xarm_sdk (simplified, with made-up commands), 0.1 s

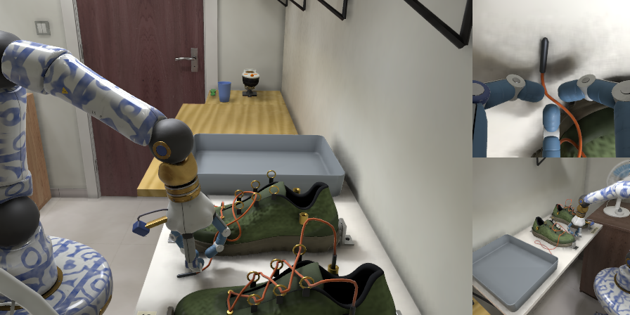R 474 -18 1098, 16 10 -98, -8 99 9, 17, tips 0 -16 132, 14 8 133, -15 9 133. Base. Camera 642 -643 1567, -15 92 -37, 99 17 1
arm.set_servo_cartesian([474.2, -17.5, 1098.2, 174.9, 9.6, -176.5])
arm.set_gripper_position(101)
arm.move_thumb(0.0, -16.3, 132.4)
arm.move_index(14.1, 8.1, 132.9)
arm.move_middle(-14.5, 8.5, 132.6)
base.move(0.0, 0.0, 0.0)

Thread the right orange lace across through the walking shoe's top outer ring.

arm.set_servo_cartesian([470.1, -20.3, 1099.0, 174.9, 9.5, -176.5])
arm.move_index(14.0, 8.0, 132.9)
arm.move_middle(-15.0, 8.5, 132.3)
base.move(-0.1, 0.1, 0.0)
